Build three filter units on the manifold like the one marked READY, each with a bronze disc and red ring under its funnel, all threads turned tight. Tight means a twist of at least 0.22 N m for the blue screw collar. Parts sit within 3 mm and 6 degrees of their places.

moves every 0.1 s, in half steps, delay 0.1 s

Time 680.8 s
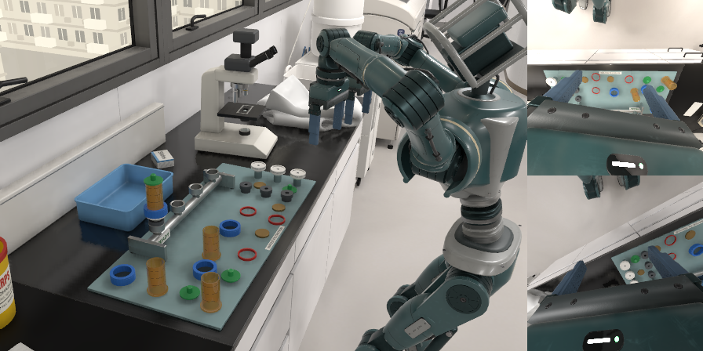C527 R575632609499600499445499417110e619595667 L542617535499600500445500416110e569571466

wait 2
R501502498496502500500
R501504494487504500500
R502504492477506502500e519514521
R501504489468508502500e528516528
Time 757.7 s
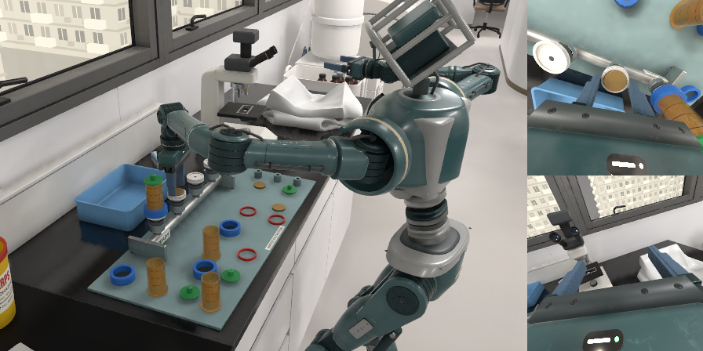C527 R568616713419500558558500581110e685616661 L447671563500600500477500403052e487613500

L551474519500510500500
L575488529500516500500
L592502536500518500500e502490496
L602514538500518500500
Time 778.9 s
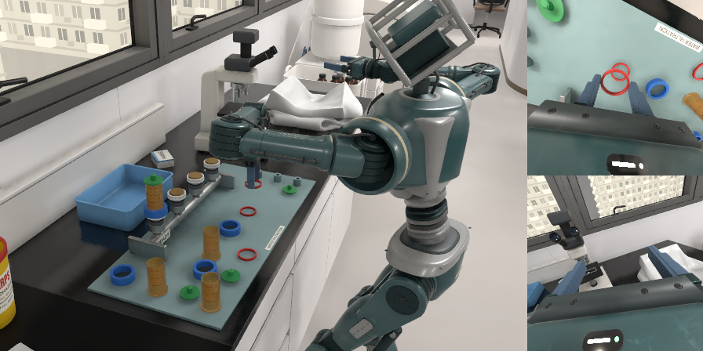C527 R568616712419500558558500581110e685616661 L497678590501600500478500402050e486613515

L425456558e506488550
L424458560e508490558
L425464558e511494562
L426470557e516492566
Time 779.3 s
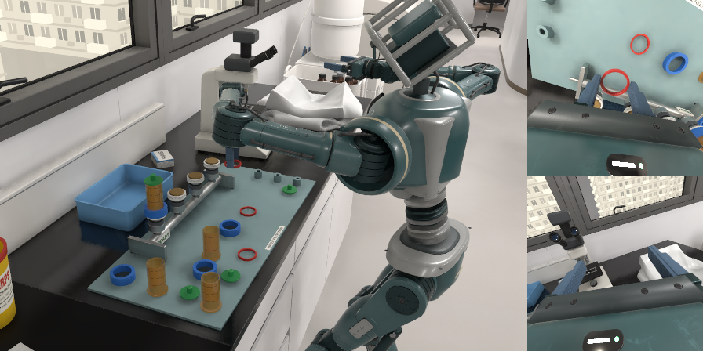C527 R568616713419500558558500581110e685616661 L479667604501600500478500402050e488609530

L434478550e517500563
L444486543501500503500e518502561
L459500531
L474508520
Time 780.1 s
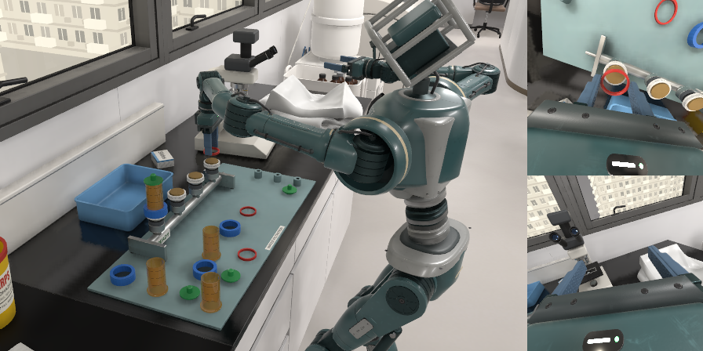C527 R568616713419500558558500581110e685616661 L466665614500600500478500402050e493611544

hold
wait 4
L500510500
L500520500
L500530500
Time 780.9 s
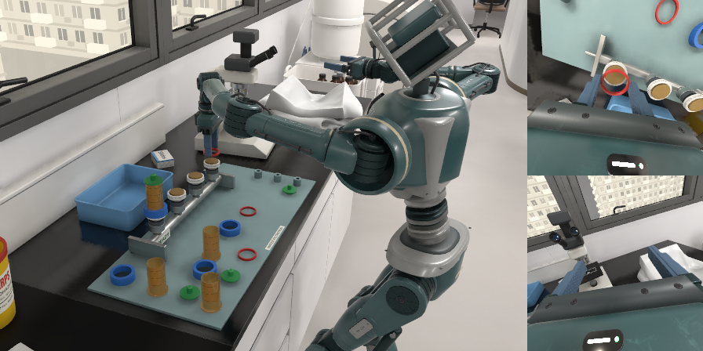C527 R568616713419500558558500581110e685616661 L466667614500600500478500402050e492611544

L500532500
L502530501
L500522500
L500510500
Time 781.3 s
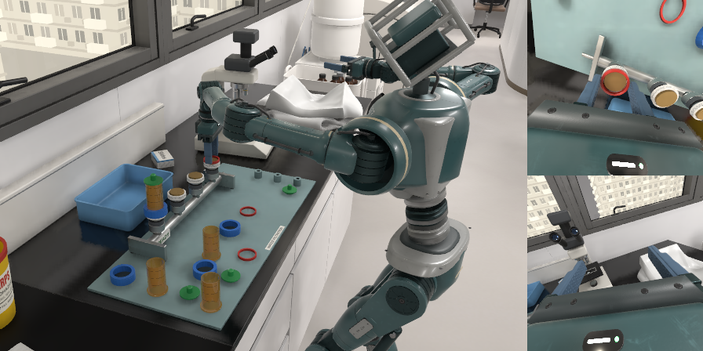C527 R568616713419500558558500581110e685616661 L466673615500600500478500402050e492614544

hold
hold
L500504500500500500512
L500502500
L500500500
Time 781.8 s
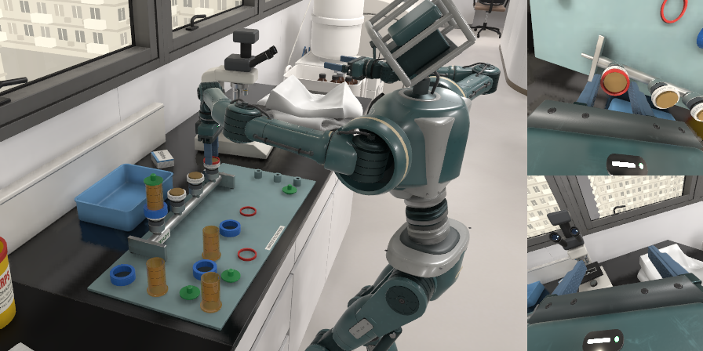C527 R568616712419500558558500581110e685616661 L466673615500600500478500402055e492615544

L500492500
L501480498
L505472496500500500505
L518472482
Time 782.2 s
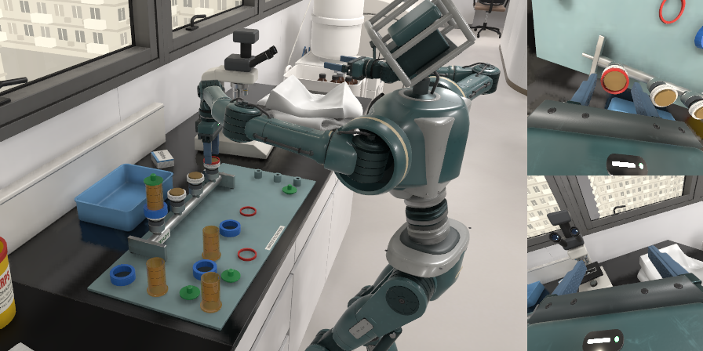C527 R568616713419500558558500581110e685616661 L466670614500600500478500402067e492613543

L536480465
L551502449
L560524441
L564542436
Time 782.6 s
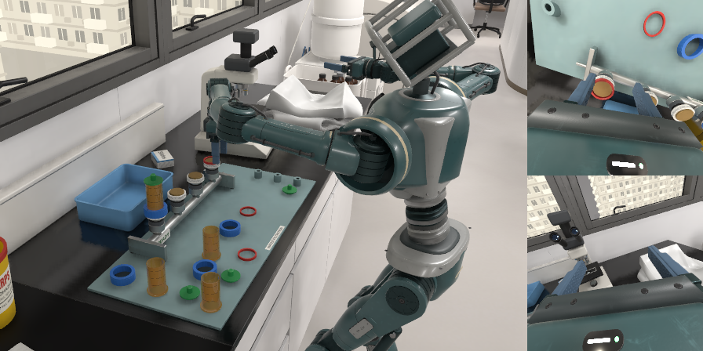C527 R568616712419500558558500581110e685616661 L474669606499600501478500402067e489611534

L565552434
L564558436
L559558442499500497500e495518453
L550558454e498514465
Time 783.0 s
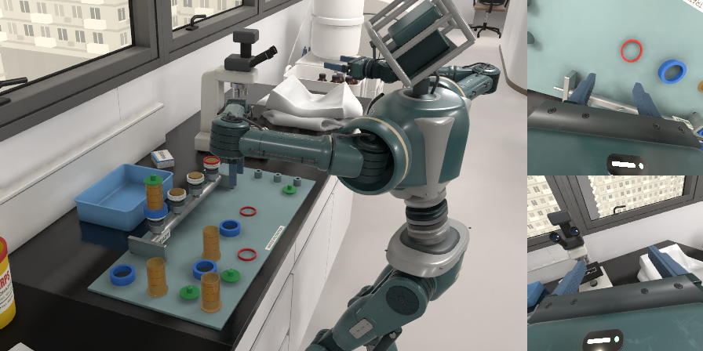C527 R568616712419500558558500581110e685616661 L489682591500600501478500402067e486615517

L540554462
L526544475
L514532487
L505520494
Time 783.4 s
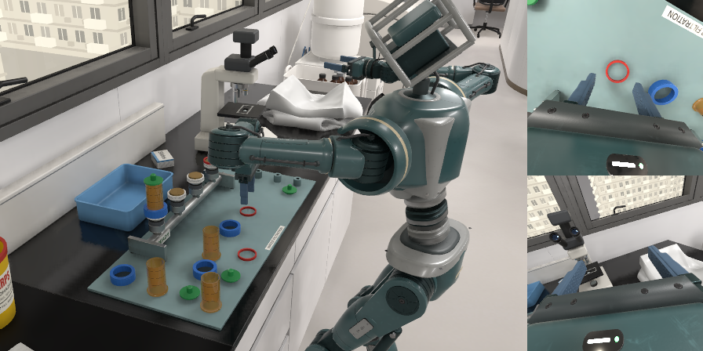C527 R568616712419500558558500581110e685616661 L495691586500600500478500402067e486618513

L501508498
L500502500
hold
hold
L500508500
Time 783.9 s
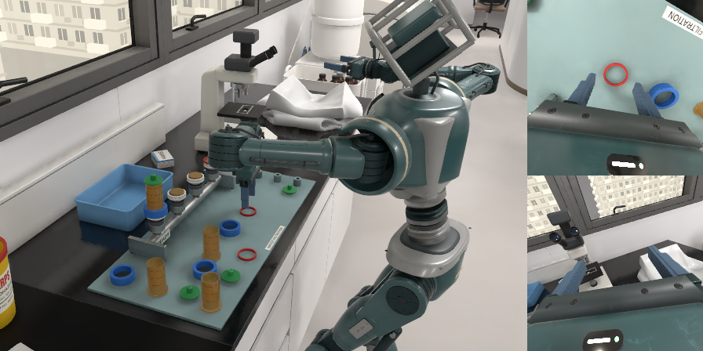C527 R568616713419500558558500581110e685616661 L495693585500600500478500402067e486619513

L501518498
L501530498
L498538499
L500532500
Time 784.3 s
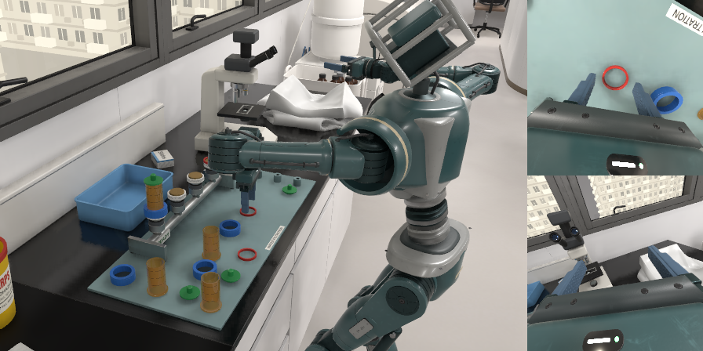C527 R568616712419500558558500581110e685616661 L495697585500600500478500403067e485620513

L500522500
hold
hold
L500500500500500500481
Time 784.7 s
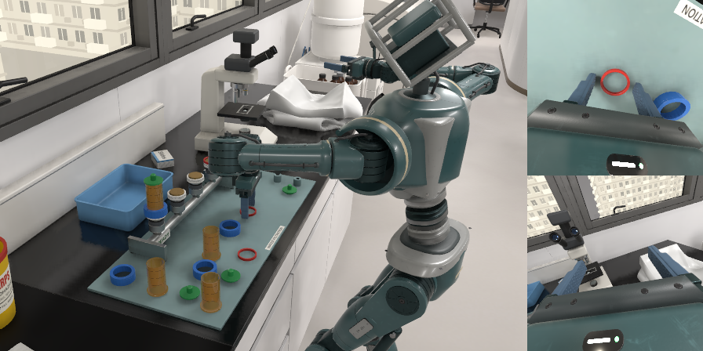C527 R568616713419500558558500581110e685616661 L495701585500600500478500403067e485623514

hold
hold
hold
hold
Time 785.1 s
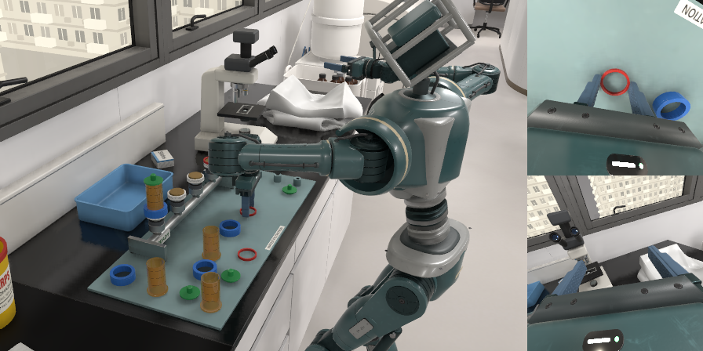C527 R568616713419500558558500581110e685616661 L495701585500600500478500403049e485623514

L500500500500500500497
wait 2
L500498500
L500492500
L498480499
L493466501
L481448502
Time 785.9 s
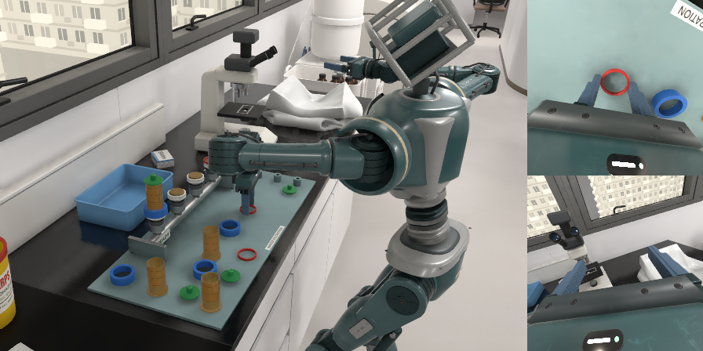C527 R568616713419500558558500581110e685616661 L494697585500600500478500403049e485621513

L464434504
L448428505
L435426505
L425426507
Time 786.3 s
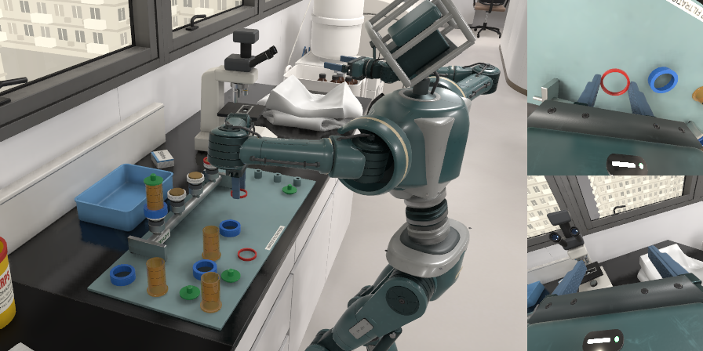C527 R568616713419500558558500581110e685616661 L486684586500600500478500402049e486617512

L421430509e503470513
L419438508e502472521
L419444508
L425456507
